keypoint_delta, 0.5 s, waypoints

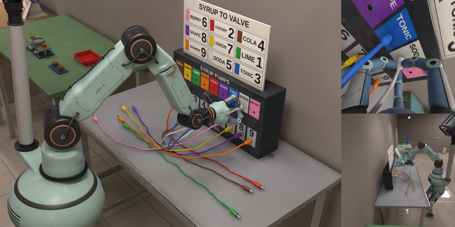R 264 901 1501, 78 21 59, 61 -50 -62, 12, tips 0 -12 133, 15 9 133, -11 7 133. Base. Camera 1101, 0 52 85, 100 0 0

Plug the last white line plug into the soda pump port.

R507499506508495492493507507t500509492i485492488m515491488 B500500500
